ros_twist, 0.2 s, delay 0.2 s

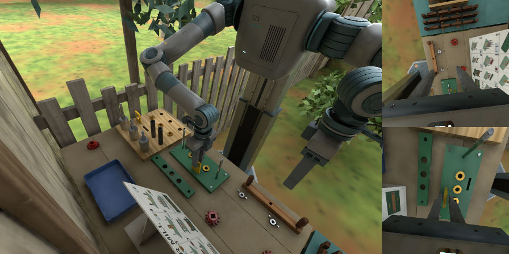R 483 56 60, 0 0 -100, -100 0 0, 22. L 448 369 295, 0 -1 -100, 100 0 0, 70. Base. Camera 869 351 683, -55 -51 -66, -73 68 9

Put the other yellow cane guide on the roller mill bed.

right_twist: {linear: {x: -0.001, y: -0.024, z: 0.153}, angular: {x: 0.00, y: 0.02, z: 0.00}}
right_gripper: {position: 0.032}
left_twist: {linear: {x: 0.000, y: 0.000, z: 0.000}, angular: {x: 0.00, y: 0.00, z: 0.00}}
left_gripper: {position: 0.070}
cmd_vel: {linear: {x: 0.000, y: 0.000}, angular: {z: 0.00}}
